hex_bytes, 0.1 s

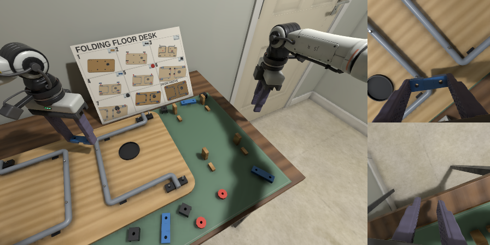R 281 458 504, 1 100 -1, -7 -1 -100, 31. L -321 438 329, 0 100 0, -99 0 14, 67. Base. Camera 538, 0 74 67, 100 0 0

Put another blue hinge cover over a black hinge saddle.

800800800800800800C197999107F280A8077428A3800800800
